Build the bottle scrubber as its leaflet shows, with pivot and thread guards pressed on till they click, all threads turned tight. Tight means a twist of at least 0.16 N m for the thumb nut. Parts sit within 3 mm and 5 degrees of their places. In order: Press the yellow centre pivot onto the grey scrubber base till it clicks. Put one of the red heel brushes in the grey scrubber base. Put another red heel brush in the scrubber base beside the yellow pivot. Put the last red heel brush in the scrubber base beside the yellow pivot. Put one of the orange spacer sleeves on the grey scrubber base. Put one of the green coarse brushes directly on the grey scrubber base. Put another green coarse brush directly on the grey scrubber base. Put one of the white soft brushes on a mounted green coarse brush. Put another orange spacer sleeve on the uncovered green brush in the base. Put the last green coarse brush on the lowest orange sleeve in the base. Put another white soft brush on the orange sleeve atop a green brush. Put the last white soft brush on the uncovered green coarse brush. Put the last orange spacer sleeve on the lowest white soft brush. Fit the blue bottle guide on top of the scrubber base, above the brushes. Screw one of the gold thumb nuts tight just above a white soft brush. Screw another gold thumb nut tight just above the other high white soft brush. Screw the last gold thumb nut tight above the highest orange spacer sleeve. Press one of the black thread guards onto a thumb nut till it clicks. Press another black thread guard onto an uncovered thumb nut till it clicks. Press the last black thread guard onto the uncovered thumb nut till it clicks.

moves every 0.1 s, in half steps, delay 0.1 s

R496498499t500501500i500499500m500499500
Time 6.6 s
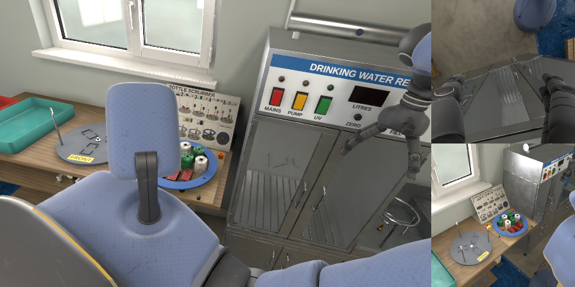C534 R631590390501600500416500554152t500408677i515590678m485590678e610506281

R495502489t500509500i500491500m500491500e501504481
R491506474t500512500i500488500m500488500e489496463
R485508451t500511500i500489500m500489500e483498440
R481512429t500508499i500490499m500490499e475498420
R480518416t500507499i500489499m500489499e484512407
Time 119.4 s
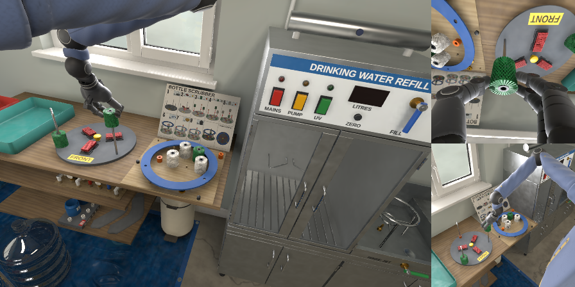C534 R399626480509588547402500519047t500465676i515533678m485535678e485501425

R498570496
R497570498e495546504
R498572499e497544505
R498572499e496546502
R498572499e496546502
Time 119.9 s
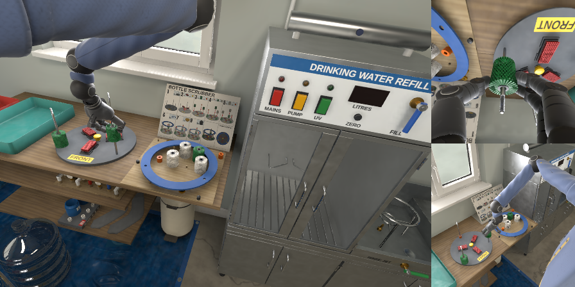C534 R399646480510588547402500520047t500465676i515533678m485534678e482514427

R497568498e497546501
R497566498e494542501
R498552496
R498532496t500511497i500491498m500491498
R498516499t500504499i500497499m500497499
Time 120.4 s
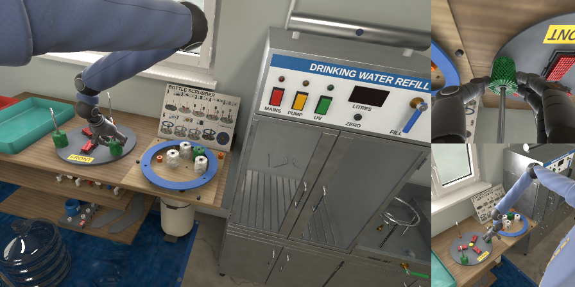C534 R399663480510588547402500520047t500465676i515533678m485534678e480524428

Rt500499500i500501500m500501500
Rt500498500i500502500m500502500
Rt500497500i500503500m500503500
Rt500496500i500505500m500504500
Rt500493500i500508500m500506500
Rt500495500
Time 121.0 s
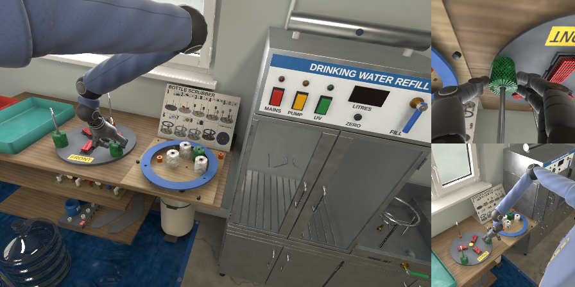C534 R399664480509588547402500520055t500460677i515537678m485538678e480524427

hold
hold
hold
hold
R497482491
R496458481t500501500
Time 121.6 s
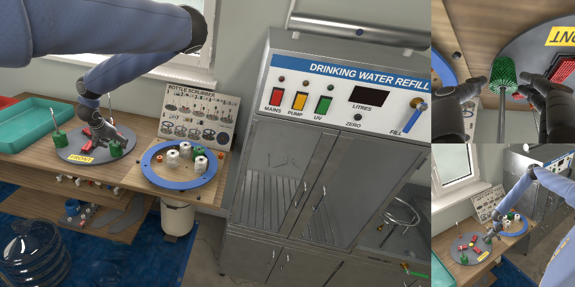C534 R399663479509588547402500519064t500456676i515543678m485542678e481524427

R494432474t500504500i500497500m500497500e511458498
R495420465t500501500i500500501m500500501e513446499
R509438443i500499500m500499500e524458490
R524468425e535480480
R535492413e542498473
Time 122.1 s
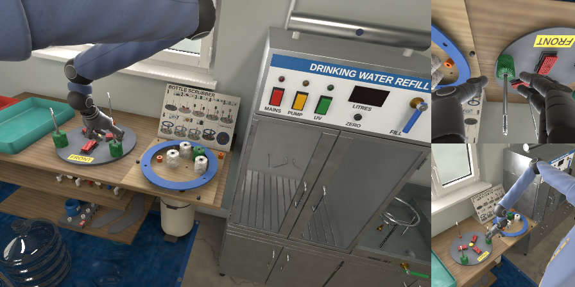C534 R401646466509588548402499519061t500457676i515542678m485541678e487514424

R543506411e547506467
R559512427e564508449
R576512448e583506428
R588510480e594502411
R592508507e591496405
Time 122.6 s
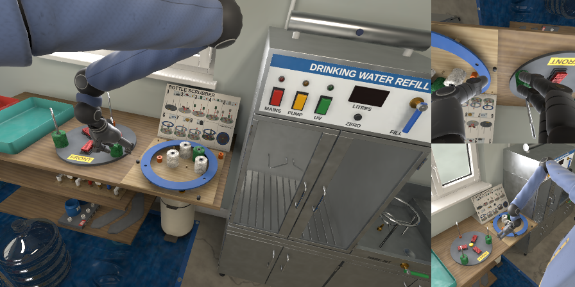C534 R419649450509588547402500520061t500457676i515541678m485541678e506515407

R591506526e591510398
R591506537e582520396
R590506542e565510411
R588504545e548496429
R586506544e540490440
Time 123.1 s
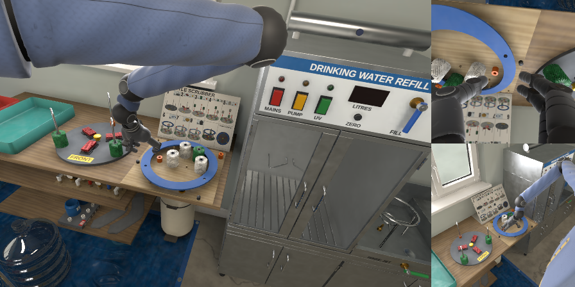C534 R445650461510588547402500520061t500457676i515541678m485541678e525517384

R586506544
R583510542
R575516536
R551516525
R527516511
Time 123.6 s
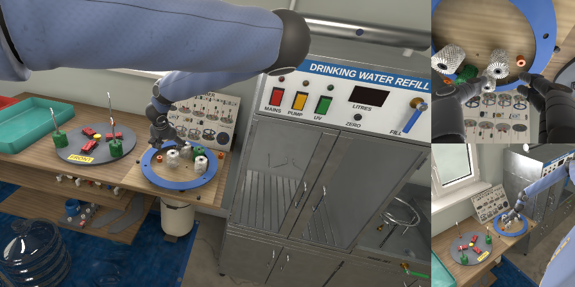C534 R467654471509588547402500519061t500457676i515541678m485541678e530517374

R508510503
R501504498500500500500
hold
hold
R498512499
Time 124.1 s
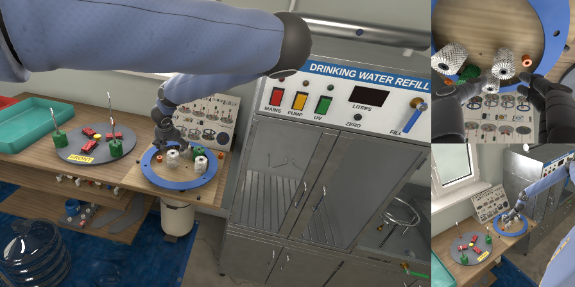C534 R468655472509588547402500519061t500457676i515541678m485541678e531517373

R498528499
R499538497e498530499
R499542497
R499536497
R497524498
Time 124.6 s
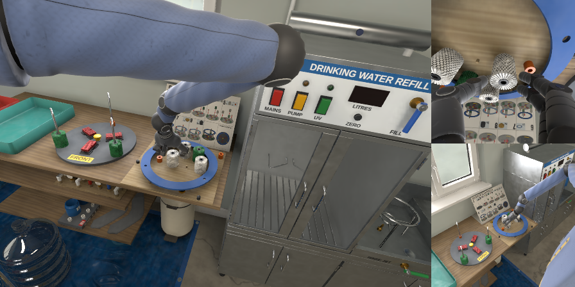C534 R468665472510588547402500520061t500457676i515541678m485541678e529523375

hold
hold
R499500497
Rt500505500i500495500m500495500
hold
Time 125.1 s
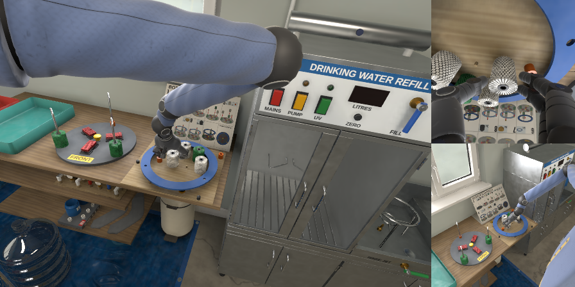C534 R468666472509588547402500519060t500458677i515541678m485540678e529524375

Rt500505500m500495500
Rt500505500i500495500m500495500
Rt500505500i500495500m500495500
Rt500499500i500495500m500500501
Rt500503499i500498499m500498499
Rt500509498i500495499m500493499
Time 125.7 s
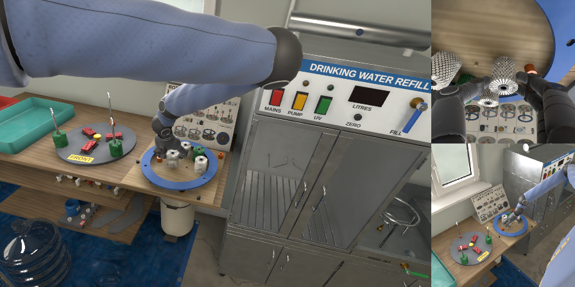C534 R468666472509588547402500519051t500462677i515534678m485536679e529524375

Rt500516496i500492498m500489497
Rt500516496i500490498m500489498
Rt500516496i500488497m500488497
hold
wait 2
R498480499
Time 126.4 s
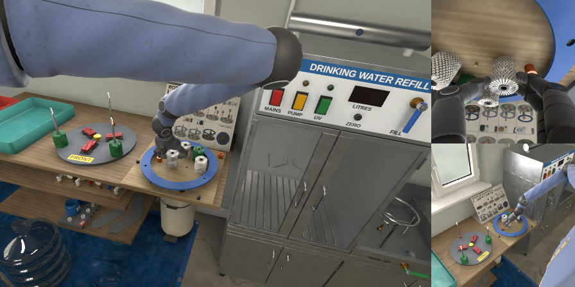C534 R468666472509588547402500519047t500465676i515534678m485535678e529524375

R494458498
R477436501
R456422504e499472509
R441422506e492468526
R432426507e481472538
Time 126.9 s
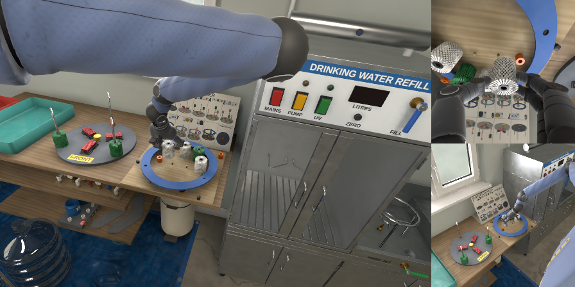C534 R460649473509588547402500519047t500465676i515534678m485535678e529518376

R427428508e479474546
R425432507e471476550
R425434507e467472555
R424432509e462468559
R422432508e460468562
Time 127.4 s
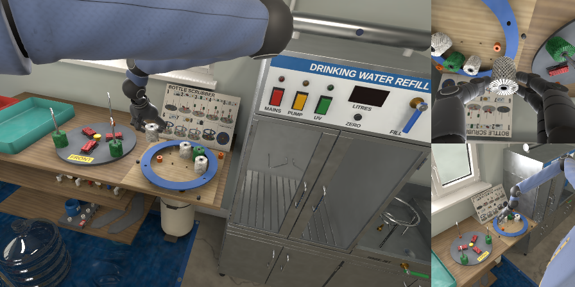C534 R440630475509588547402499519047t500465676i515534678m485535678e522510389

R423434506e455468559
R422432508e450462563
R424432509e448456559
R423434506
R423434506
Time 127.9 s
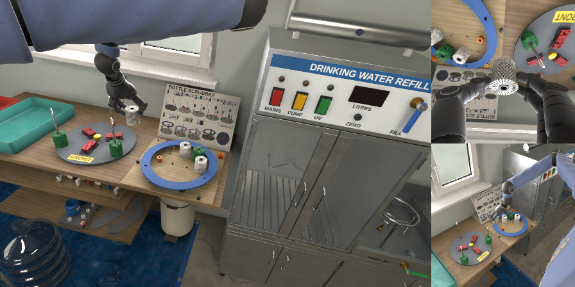C534 R420612477509588547402499519047t500465676i515534678m485535678e509500405

R418440507
R417454509e426460563
R426494506e424456559
R442532504e436476548
R468542500e464506529
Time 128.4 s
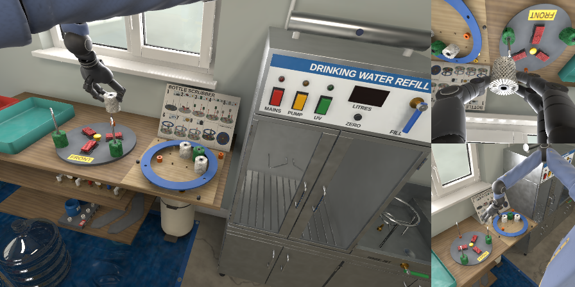C534 R400606480509588547402500519047t500465676i515534678m485535678e490491421

R491530499
R499518497
R498506496
hold
hold
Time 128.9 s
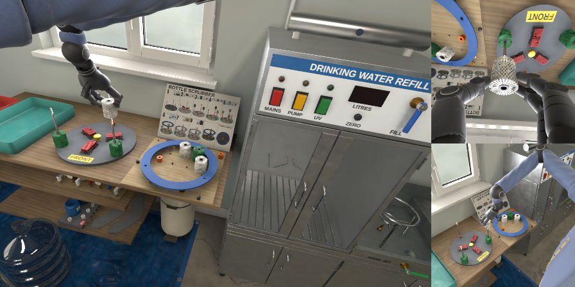C534 R399610480509588547402500519047t500465676i515534678m485535678e488493422

hold
R499506497
R498510499
R497512498503500499500
R497510498
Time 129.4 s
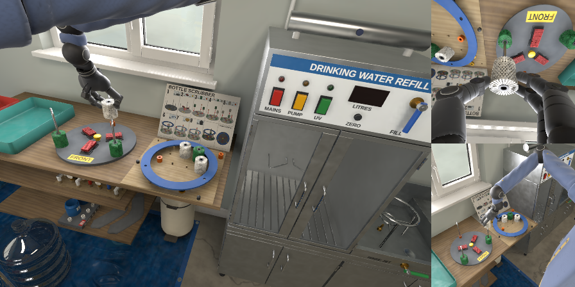C534 R399612480509588547402500519047t500465676i515534678m485535678e488494422

R498508496
R498508496
R497510498
R498510499
R498510499
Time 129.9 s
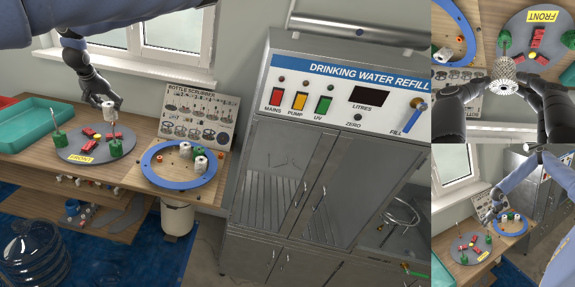C534 R399615480509587548402500519047t500465676i515534678m485535678e488496423

R498508496
R497508498
hold
hold
hold
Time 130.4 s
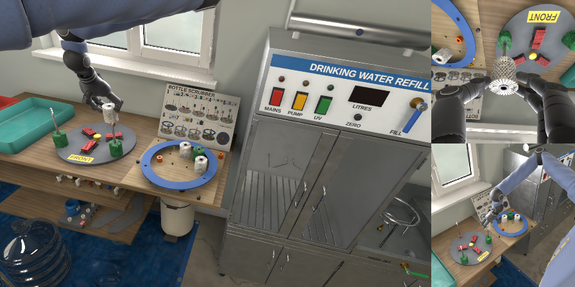C534 R399617480509587548402500519047t500465676i515534678m485535678e488497423

R498516496
R498536496e498518503
R498554499e498532503
R497562498e497542505
R498568496e498546503
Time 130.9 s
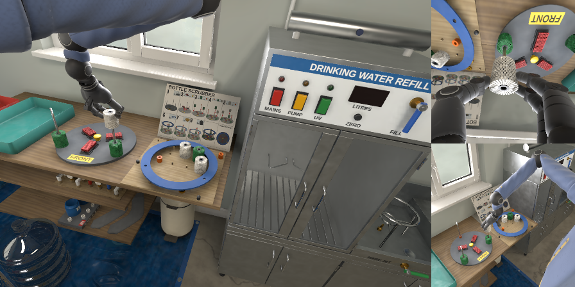C534 R399627480509588547402500520047t500465676i515534678m485535678e486504424

R498568496e498544503
R497568498e499544502
R497564498e500544500
R497546498e500530500
R497534498t500512497i500492498m500492498e503524499
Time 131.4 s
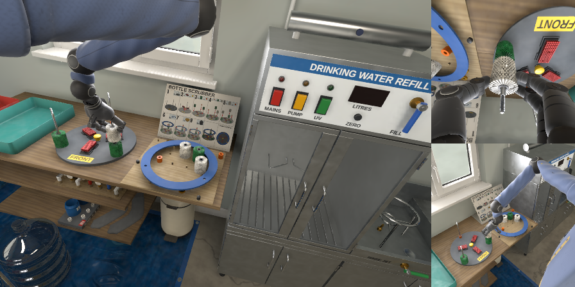C534 R399645480510588547402500520047t500464676i515534677m485534678e485515425

R498514499t500504500i500497500m500497500e504510498
Rt500499500i500501500m500501500e504502498
Rt500498500i500502500m500502500
Rt500497500i500503500m500503500
Rt500496500i500504500m500504500
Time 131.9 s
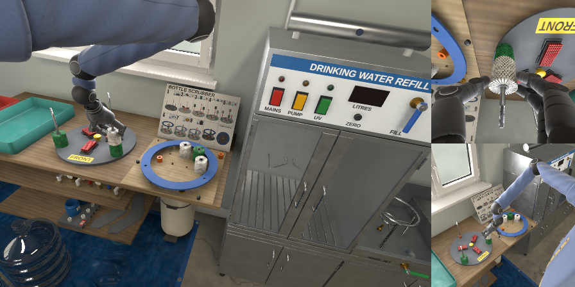C534 R399647480509587548402500519052t500461677i515536678m485536678e485516425

Rt500494500i500506500m500506500
Ri500506500
Rt500497500
Rm500502500
hold
hold
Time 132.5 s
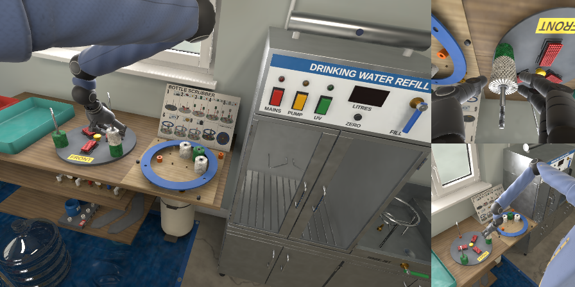C534 R399647480509587548402500519064t500456677i515542678m485542678e485516425

R495480489
R493456481t500504500i500496501m500496500
R494430474t500512500i500488501m500488500e508456496
R495412472t500512500e508442496
R496402481t500512500i500488500m500488500e506434494
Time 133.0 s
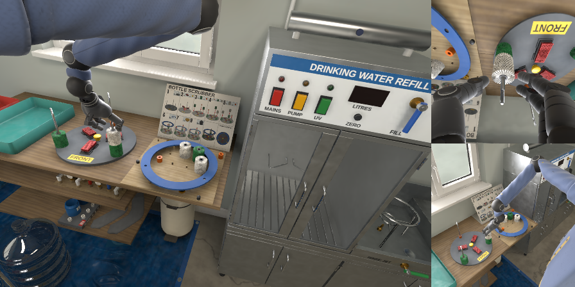C534 R398632475509587548402499519047t500465677i515534679m485534678e487507424

R501402491t500503499i500498499m500498499e511432488
R514402500498504499500t500507498i500494498m500495499e518434481
R531412504496508499500t500501500i500499500m500499500e524442475
R559450509496514499500t500506499i500495499m500496499e538466465
R586490515496520499500t500509498i500493499m500493499e551492457
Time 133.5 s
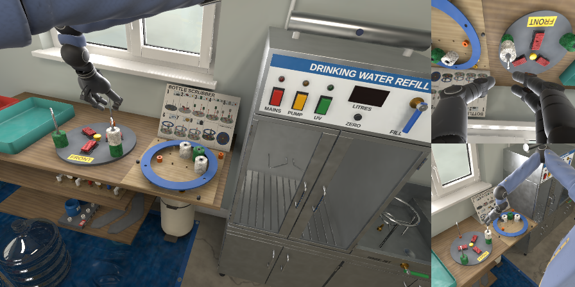C534 R405609475511588546403499524033t500472676i515527678m485528677e494492418

R596520515494522501500t500499500i500500501m500500501e555514455
R592532514494522501500t500503500i500497500m500497500e546518461
R590540513496520499500t500496502i500501501m500501501e542524463
R588542513496520499500t500502500i500498499m500498499e539524464
R590542513496520502500t500498501i500501501m500500501e540526462
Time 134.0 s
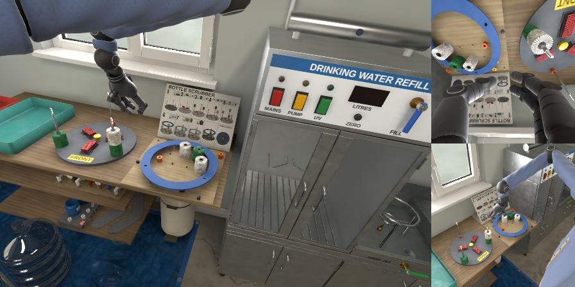C534 R432618479518591538410500543027t500475676i515524678m485525677e506497407

R590542513496520502500e537522463
R590542513497520501500t500498501m500501501
R588542513497520501500
R588540513498520503500
R590542513498520503500e525518471
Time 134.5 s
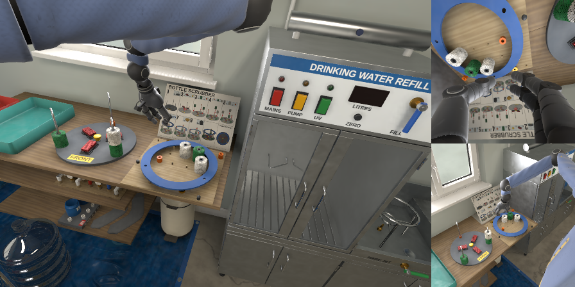C534 R458630483523592531420500560029t500474677i515525679m485525678e515504397

R590540513496518502500e518514476
R590540513496518502500e517518482
R589542512498520503500e517522482
R589542512499520502500e512520486
R588540513499520502500
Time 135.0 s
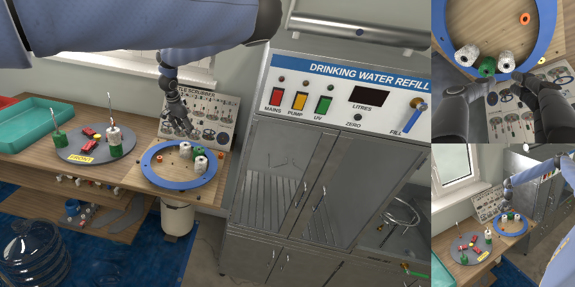C534 R484642487525594523433500574029t500474677i515525679m485525678e519509392

R589540515498520503500
R590540513498520503500
R589542512499518502500e501520498
R590542513499518502500e498518503
R588542513499520504500e493526507
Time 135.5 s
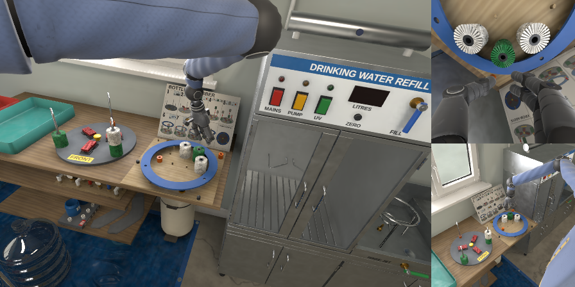C534 R510654491525596515448500585029t500474677i515525679m485525678e519515392

R583544513499518504500e489530512
R574544512499516502500
R549540506500510500500
R525526502503506499500
R506512499
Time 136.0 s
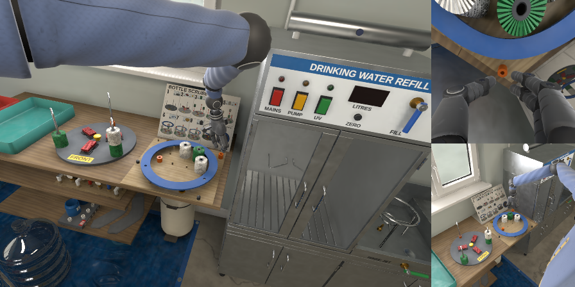C534 R527665494524596511459500591029t500474677i515525679m485525678e517522395

R499502497
hold
hold
R498512496
R497526493
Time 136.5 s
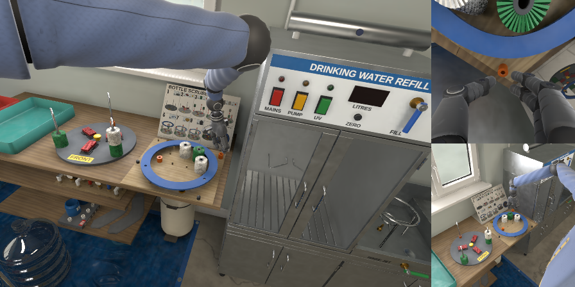C534 R527666494524596511459500591029t500474677i515525679m485525678e516523395

R497534493
R498538496500500500500
R498532496
R499520497
R499510497
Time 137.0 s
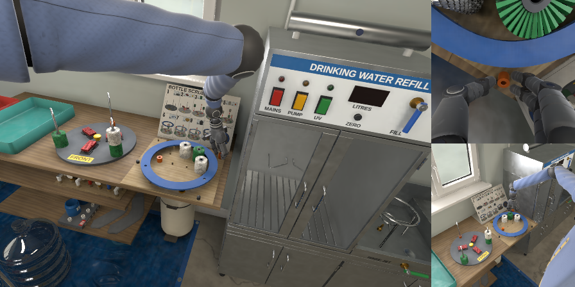C534 R527675493524596511460500591029t500474677i515525679m485525678e514528397

hold
hold
Rt500505500i500494500m500494500
hold
Rt500505500
Rt500505500i500494500m500494500
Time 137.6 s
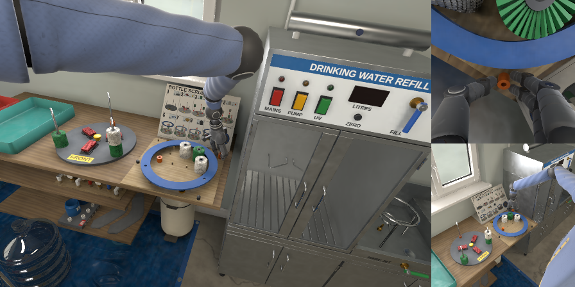C534 R527675493524596511459500591020t500478677i515521678m485521678e514528397

Rt500501500i500494500m500499500
Ri500494500
Rt500504499i500498499m500496499
Rt500509497i500496498m500493498
Rt500513496i500494497m500491497
